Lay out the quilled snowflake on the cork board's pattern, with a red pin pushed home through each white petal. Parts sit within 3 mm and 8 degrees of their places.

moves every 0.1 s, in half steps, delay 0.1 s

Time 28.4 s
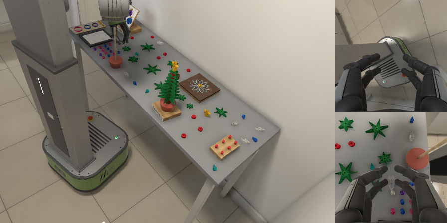C547 R466693552533587463426499432013t518485646i518514646m482515647r482484647e457625500 L349768524501591458473541587050t518533647i518467647m482467647r482533647e383645533

R631482492r500502499
R631484483501500497500
R624486477
R611490471501502497500m500498500
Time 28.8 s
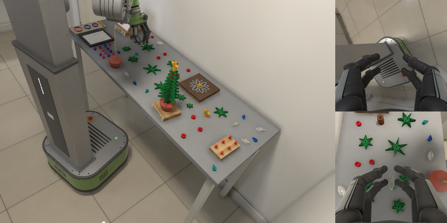C547 R493689550533587463426499433013t518485646i518514646m482515647r482485646e463624497 L349768524501591458473541587050t518533647i518467647m482467647r482533647e383645533

R587498472
R553510481499502498500m500498499
R526512489r500502500
R509506495
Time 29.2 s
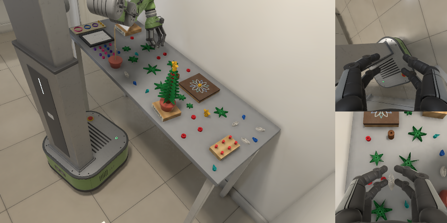C547 R509690545532587462425499434013t518485646i518514646m482515647r482485646e466625496 L349768524501591458473541587050t518533647i518467647m482467647r482533647e383645533

hold
hold
hold
hold
R498500496m500498500
